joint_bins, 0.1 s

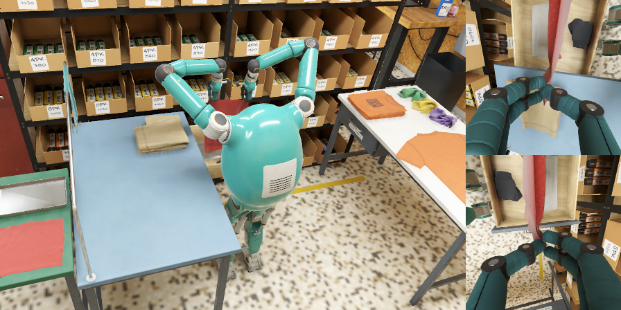R joints 144 60 -108 128 111 -65 92, 357 -99 1079, 22 -3 -97, 97 -9 22, 0, tips 0 -7 142, 12 7 145, -12 7 145. L joints 125 63 -84 124 105 -80 81, 380 94 1098, 23 -2 -97, -97 10 -23, 0, tips 0 5 142, 12 -6 144, -12 -7 144. Torso joints 473. Base. Camera -1272 885 2279, 66 -38 -65, -43 -90 10

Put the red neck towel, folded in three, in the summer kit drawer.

124 126 126 131 121 133 134 0 128 128 128 128 128 128 128 128 128 124 126 125 131 123 131 132 0 128 128 128 128 128 128 128 128 128 128 128 128 128
